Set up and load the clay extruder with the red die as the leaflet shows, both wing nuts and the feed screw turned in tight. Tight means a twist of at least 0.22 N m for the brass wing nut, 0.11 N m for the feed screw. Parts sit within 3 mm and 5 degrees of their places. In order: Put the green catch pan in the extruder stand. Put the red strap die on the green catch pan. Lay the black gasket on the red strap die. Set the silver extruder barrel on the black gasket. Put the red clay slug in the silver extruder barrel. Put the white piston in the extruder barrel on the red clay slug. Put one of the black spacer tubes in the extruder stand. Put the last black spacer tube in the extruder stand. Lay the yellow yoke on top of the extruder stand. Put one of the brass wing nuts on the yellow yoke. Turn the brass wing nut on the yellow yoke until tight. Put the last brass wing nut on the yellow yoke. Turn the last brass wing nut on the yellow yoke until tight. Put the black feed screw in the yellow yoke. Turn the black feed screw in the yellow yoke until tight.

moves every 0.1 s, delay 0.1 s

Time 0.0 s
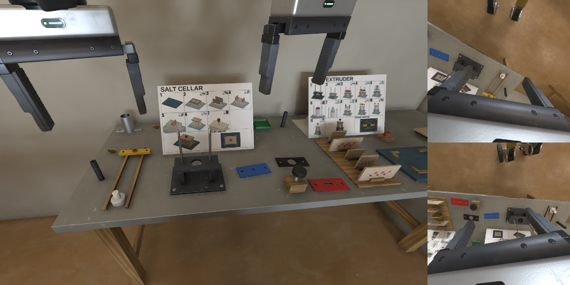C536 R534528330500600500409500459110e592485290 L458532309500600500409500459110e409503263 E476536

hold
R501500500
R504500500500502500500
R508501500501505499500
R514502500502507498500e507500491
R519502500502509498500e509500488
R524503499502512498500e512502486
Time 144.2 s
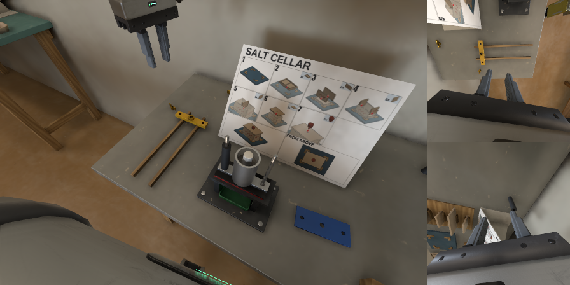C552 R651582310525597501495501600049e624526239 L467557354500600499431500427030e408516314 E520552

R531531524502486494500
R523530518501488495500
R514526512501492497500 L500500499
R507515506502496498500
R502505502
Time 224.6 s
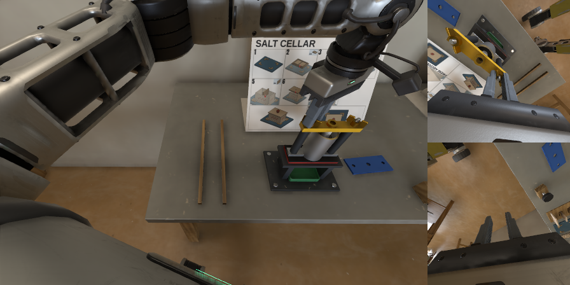C552 R595559266530594484548500588029e624507219 L554574322500600500411500454014e482522319 E520552

L501501501500523500500
L501501501500518500500
L501501501501513500500
L500500500500497500500
hold
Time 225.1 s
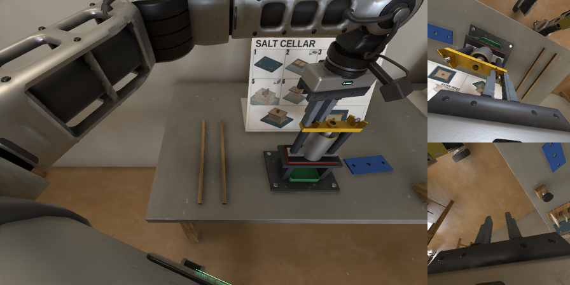C552 R595559266530594484548500588029e624507220 L554574322500600500401500485015e482523319 E520552

hold
hold
hold
L500500500500499500526
hold
L500500500500500500500
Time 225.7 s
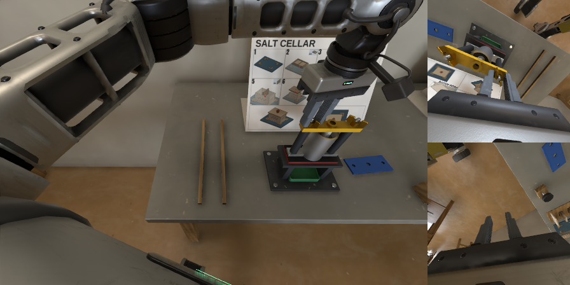C552 R595559266530594484548500588029e624507219 L554574322500600500402499479038e482523319 E520552

hold
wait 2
R511494507501498501503 L499487501
R524490514501496502510 L496473502
R534499520502494504500 L485468506
R539511524503492505507 L473470510
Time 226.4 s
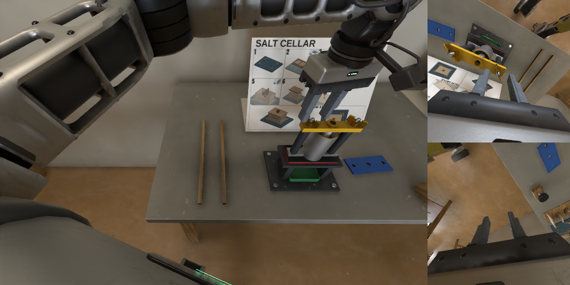C552 R600557269529595485545500589039e625508218 L553568323500600500402500479040e481520319 E520552

R541519526502491506500 L463476514
R541522526502490506507 L459482516
R541525525503490506500 L457487517
R540527525503490506507e501505505 L456489517
R539528524502490506500e500502511 L455491516
